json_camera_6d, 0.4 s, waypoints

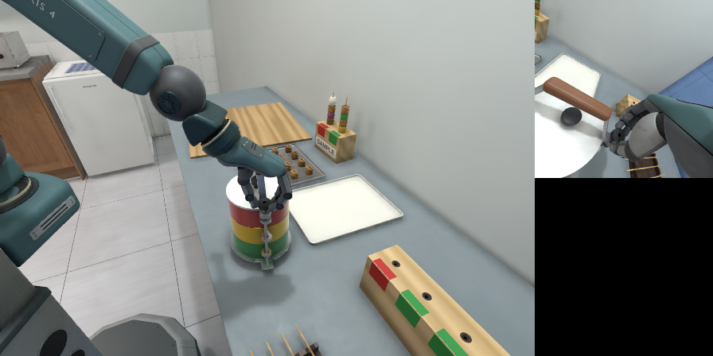R -5 44 513, 3 81 58, 100 3 -9, 18, tips 15 29 124, 24 63 125, 7 61 125. Base. Camera 1382, -2 -81 -58
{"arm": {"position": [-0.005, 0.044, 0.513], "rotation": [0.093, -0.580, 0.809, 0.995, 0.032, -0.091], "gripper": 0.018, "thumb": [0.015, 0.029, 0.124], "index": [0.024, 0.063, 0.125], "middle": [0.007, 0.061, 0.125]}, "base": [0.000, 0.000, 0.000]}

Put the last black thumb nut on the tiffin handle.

{"arm": {"position": [-0.005, 0.045, 0.513], "rotation": [0.093, -0.580, 0.810, 0.995, 0.032, -0.092], "gripper": 0.016, "thumb": [0.015, 0.028, 0.124], "index": [0.024, 0.062, 0.125], "middle": [0.007, 0.060, 0.125]}, "base": [0.000, 0.000, 0.000]}
